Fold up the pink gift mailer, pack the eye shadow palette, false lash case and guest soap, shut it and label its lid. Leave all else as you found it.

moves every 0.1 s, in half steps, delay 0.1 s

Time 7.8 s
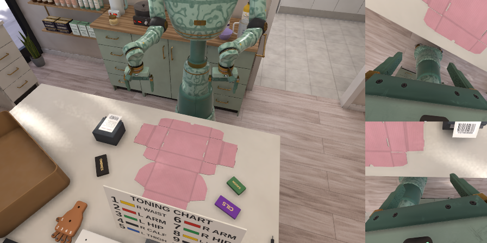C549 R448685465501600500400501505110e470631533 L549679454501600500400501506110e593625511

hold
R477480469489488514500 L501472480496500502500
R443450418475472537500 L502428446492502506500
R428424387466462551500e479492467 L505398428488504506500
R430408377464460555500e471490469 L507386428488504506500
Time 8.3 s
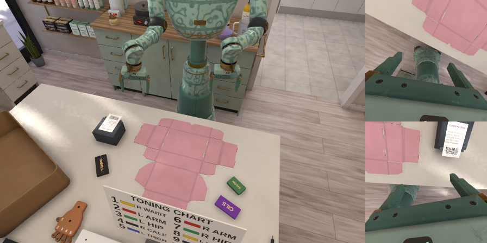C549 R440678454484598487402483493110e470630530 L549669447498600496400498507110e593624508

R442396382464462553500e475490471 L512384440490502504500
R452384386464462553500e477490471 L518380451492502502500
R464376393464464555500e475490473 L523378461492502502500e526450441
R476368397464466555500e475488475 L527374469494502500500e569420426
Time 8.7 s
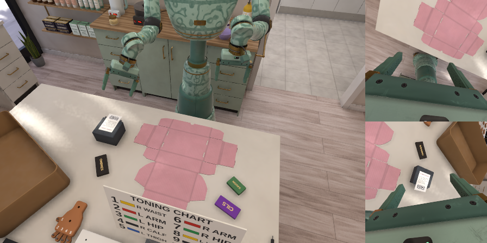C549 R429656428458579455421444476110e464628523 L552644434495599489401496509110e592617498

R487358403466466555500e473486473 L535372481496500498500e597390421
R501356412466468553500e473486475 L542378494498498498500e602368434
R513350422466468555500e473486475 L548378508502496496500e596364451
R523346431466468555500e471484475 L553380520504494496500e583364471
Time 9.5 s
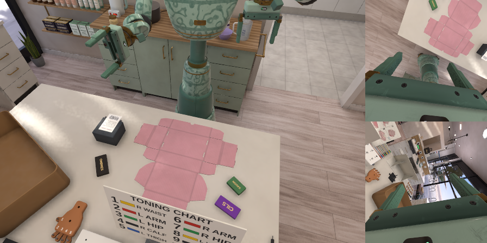C549 R435593395456504410497400497110e452621511 L567602433499599486400500506110e622575479

R585354481464470559500e471476477
R596358493464470561500
R608368508464470563500
R617378518462470565500
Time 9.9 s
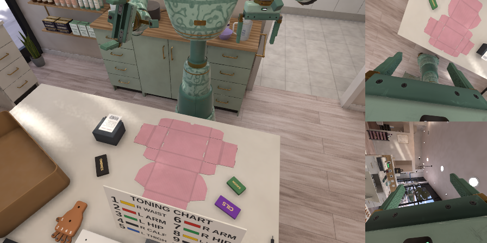C549 R454563392482466408537411526110e447615505 L567602433499599486400500506110e623575479

R629390531459470569500
R637408543459470571500
R640428557459470573500
R642446567459470575500
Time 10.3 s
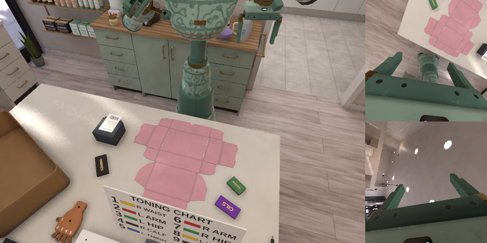C549 R482541399525442423564450558110e444610500 L566602433499599486400500506110e623575479

R635472573459472575500
R627494577459472575500
R617518578459470575500
R605538580459470575500
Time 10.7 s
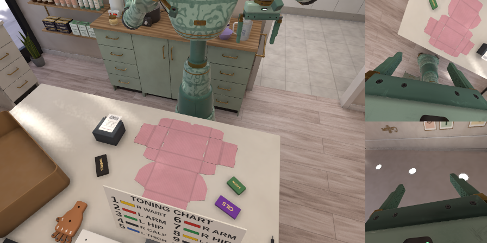C549 R510536415569448450562507578110e445606496 L567602433499599486400500506110e623575479

R587558579459472577500
R567576574461472577500
R548592568461472577500
R528602561463472577500
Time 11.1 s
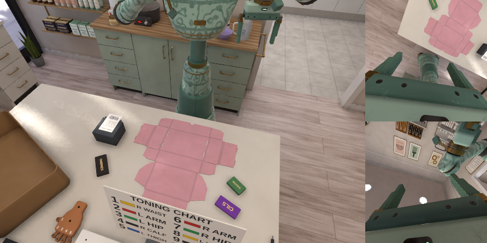C549 R527550431596484478527557578110e439599492 L567602433499599486400500506110e623575479

R504610552465472579500
R480614541465472579500
R457612532465472579500
R435608524467472579500
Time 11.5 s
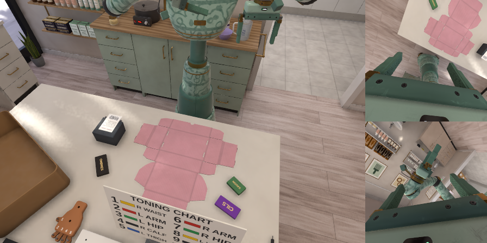C549 R526574441593535495474577558110e430589490 L567602433499599486400500506110e623575479

R413602515469472581500
R396590506471474581500e472446497
R378574496473474581500e476446497
R364560489475474583500e476444499
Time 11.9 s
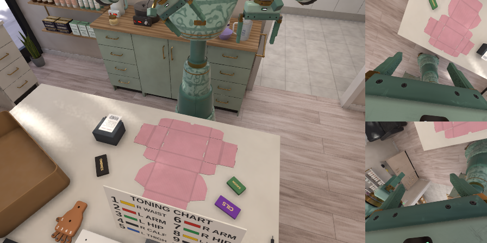C549 R507595443559580497424557531110e423577489 L566602433499599486400500506110e623575479

R351540483479474583500e478444501
R341518478481476583500
R381504484486482564500
R446498494493492532500
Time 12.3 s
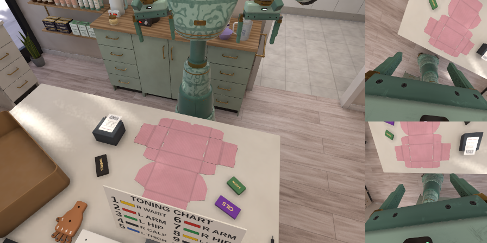C549 R475602439507599488401508508110e417566490 L566602433499599486400500506110e623575479

R488500500
hold
hold
hold
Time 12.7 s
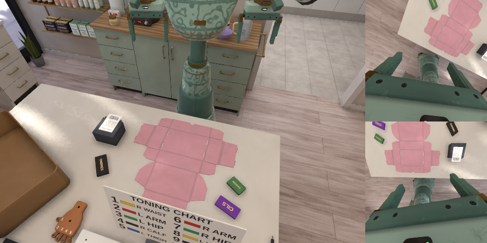C549 R472602438499599486400500506110e417563490 L567602433499599486400500506110e623575479

hold
L500498502
L500498502
hold
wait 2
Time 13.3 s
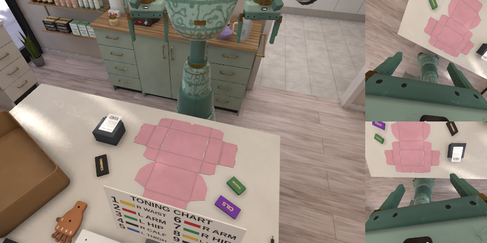C549 R472602438499599486400500506110e417563490 L566602433499599486400500506110e623575479

L500500502
R500506500e498500500 L500506502e506494498
R500516500e496502502 L500514502e510490498
R500522502e496508502 L500522500e510494498
R500526502e496514502 L500528500e510504500
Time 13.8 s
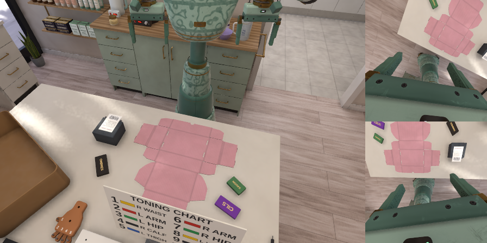C549 R472605438499599486400500506110e416564490 L566605433499599486400500506110e624574479

R500536502e496522502 L500536502e508514500
R500542500e496526502 L500540502e508518500
R500546500e496530500 L500546500e506524500
R500544500e498534500 L500544500e506528500
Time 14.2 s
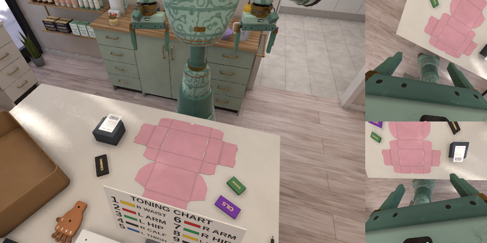C549 R472613438499599486400500506110e416568490 L566613433499599486400500506110e626576479

R500538500e498532500 L500538500e504526498
R500538502e498534500 L500538502e504528498
R500542502e498536500 L500542502e504532498
R500544502e498538500 L500542502e502534498
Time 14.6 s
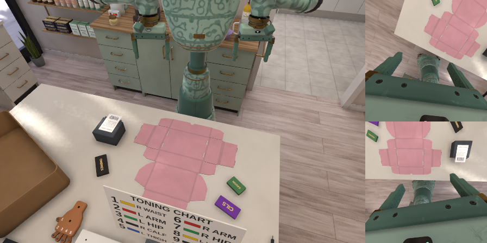C549 R472623438499599486400500506110e415575490 L566622433499599486400500506110e627582479

R500540500e498534500 L500540502e502532498
R500536500e498532498 L500536500e502530498
R502538502e498534498 L500538500e502532498
R502540502e498536498 L500540502e502532498
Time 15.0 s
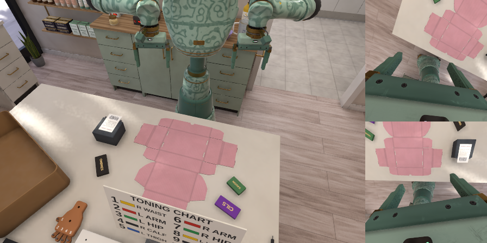C549 R472631438499599486400500506110e415583490 L566631433499599486400500506110e627589479

R500538500e498534498 L500538502e502532498
R500536500e498534498 L500538500e502530496
R500540502e496536498 L500540500e502534496
R500544502e496540498 L500542502e502538496
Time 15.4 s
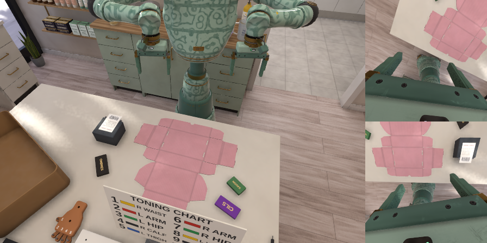C549 R472640438499599486400500506110e415590490 L566640433499599486400500506110e628596478

R500544500e498540498 L500542502e502538496
R500540500e498538498 L500542500e502534496
R500538500e496536498 L500540500e502532496
R500538502e496536498 L500538502e502534496
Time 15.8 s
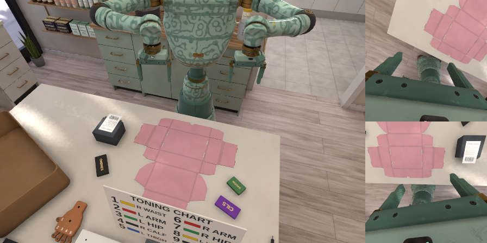C549 R472649438499599486400500506110e414599489 L566649433499599486400500506110e629604478

R500538502e496536498 L500538502e502534496
R500538500e496534496 L500538500e502532496
R500538500e496536496 L502538500e502534494
R500544500e496540496 L502544502e502538494
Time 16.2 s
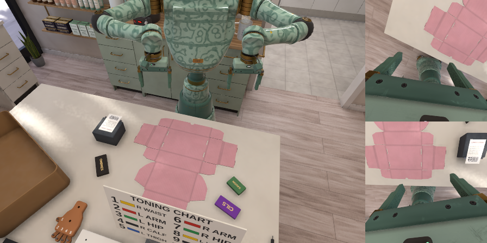C549 R472658438499599486400500506110e413607488 L566658433499599486400500506110e629611477

R500546502e496540496 L500546502e502538494
R500540502e496536496 L498538500e500536494
R500534500e496532496 L500532500e500530494
R500534500e496532494 L500536502e502530494
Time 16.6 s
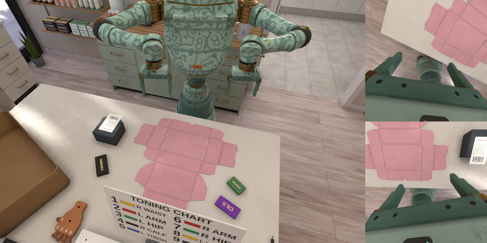C549 R472667438499599486400500506110e412615487 L566667433499599486400500506110e630620476

R500540502e496538494 L500542502502500500500e502534492
R500544502e496542494 L500544500e502538492
R500540500e496536494 L500538500e504536494
R500536500e496532494 L502536502e504532494
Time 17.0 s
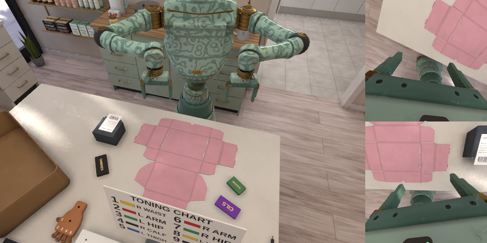C549 R472676438499599486400500506110e412623486 L566676433499599487400500506110e631627474

R500538502e496534494 L502538502e504532494
R500536502e496532494 L500536502e504530492
R500532500e496532494 L498532500e504528492
R500528502e496530494 L500530502e504528492
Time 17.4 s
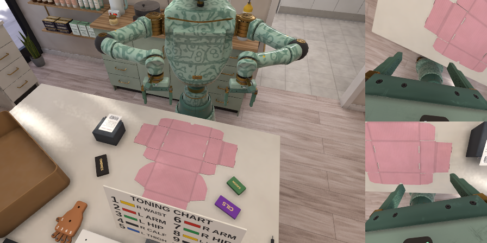C549 R472684438499599486400500506110e411630485 L566684433499599487400500506110e632634473

R502522502e496522494 L500520502e504520494
R502516502e498512496 L500514502e502510496
Re498502500 L500506502498500500500e500500498
R500500502 L500502502
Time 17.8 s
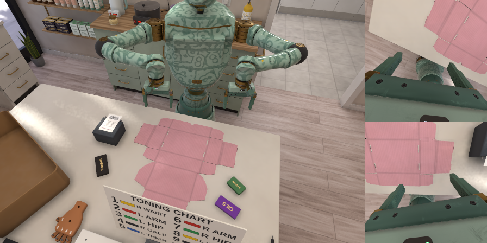C549 R472688438499599486400500506110e410635484 L566688433499599487400500506110e632638472

hold
hold
hold
B499503498
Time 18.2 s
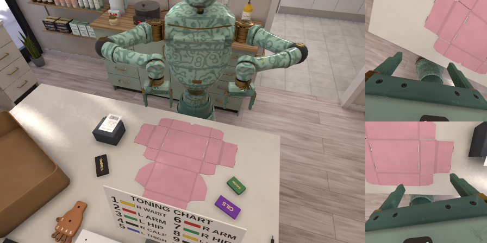C549 R472688438499599486400500506110e410634484 L566688433499599486400500506110e633638472

B498510491
B496520482
B494531473
B493539466
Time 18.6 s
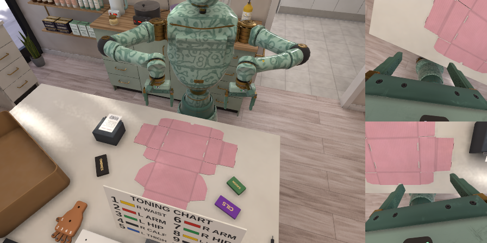C549 R473688441499599486400500510110e413635487 L568688433499599486400500510110e635638470

B492544462
B492546460
B492547459
B492543463
